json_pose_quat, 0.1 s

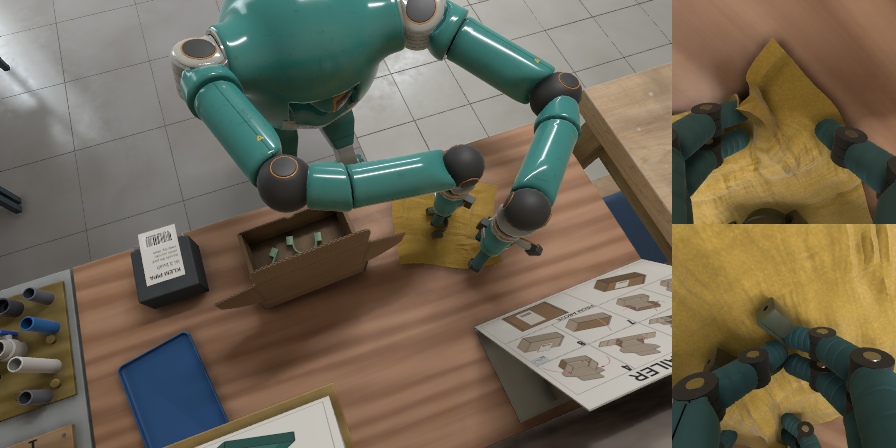R 471 170 811, 0 12 -99, -63 77 9, 0, tips 0 -6 144, 12 6 146, -12 7 146. L 574 215 796, -1 0 -100, 63 -77 0, 44, tips 0 30 144, 12 -30 145, -12 -32 145. Base. Camera 715 -180 1646, -33 13 -93, 33 94 1
{"right": {"position": [0.471, 0.170, 0.811], "rotation": [0.021, -0.336, 0.940, 0.057], "gripper": 0.000, "thumb": [0.000, -0.006, 0.144], "index": [0.012, 0.006, 0.146], "middle": [-0.012, 0.007, 0.146]}, "left": {"position": [0.574, 0.215, 0.796], "rotation": [0.002, -0.941, -0.337, 0.002], "gripper": 0.044, "thumb": [0.000, 0.030, 0.144], "index": [0.012, -0.030, 0.145], "middle": [-0.012, -0.032, 0.145]}, "base": [0.000, 0.000, 0.000]}

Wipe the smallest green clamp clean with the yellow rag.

{"right": {"position": [0.477, 0.174, 0.800], "rotation": [0.021, -0.338, 0.939, 0.059], "thumb": [0.000, 0.010, 0.135], "index": [0.012, -0.008, 0.139], "middle": [-0.012, -0.009, 0.138]}, "left": {"position": [0.575, 0.216, 0.782], "rotation": [-0.003, -0.941, -0.339, 0.004], "gripper": 0.047, "thumb": [0.000, 0.033, 0.145], "index": [0.012, -0.031, 0.146], "middle": [-0.012, -0.031, 0.147]}}
